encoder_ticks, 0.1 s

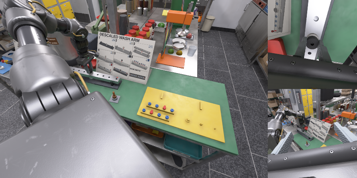R joints 111 38 -55 143 -40 -11 -47, 325 12 581, 20 97 -10, 97 -19 15, 110. L joints -8 104 -31 80 -54 20 -157, 281 755 92, 0 0 -100, -87 -49 0, 29. Torso joints 817. Base. Head 50 49. Camera 101 60 630, 42 50 -75, 76 -64 0
3309,2483,1427,3677,1588,1922,1514,110,1958,3228,1699,2953,1439,2277,256,29,817,0,0,2048,2615,2603

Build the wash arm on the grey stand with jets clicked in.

3308,2483,1427,3676,1588,1922,1514,110,1955,3226,1703,2949,1437,2277,259,41,817,0,0,2048,2615,2603
